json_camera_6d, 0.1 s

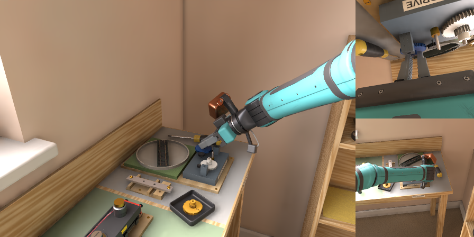R 85 79 874, -68 48 56, -41 38 -83, 12. Camera 494, -1 -91 -42
{"arm": {"position": [0.085, 0.079, 0.874], "rotation": [0.609, 0.790, 0.068, -0.406, 0.385, -0.829], "gripper": 0.012}}

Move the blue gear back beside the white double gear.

{"arm": {"position": [0.085, 0.059, 0.862], "rotation": [0.609, 0.790, 0.068, -0.406, 0.385, -0.829], "gripper": 0.007}}
